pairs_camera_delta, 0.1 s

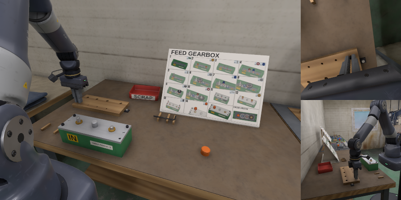R -346 -1 731, -2 88 48, -96 -15 23, 8. Base. Camera 394, 2 -88 -48

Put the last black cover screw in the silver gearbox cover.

position x=+2 y=-18 z=-12 rotation rx=+0.1 ry=-0.8 rz=-0.2 grip=-8 | base forward=+0 left=+0 turn_left=+0.0
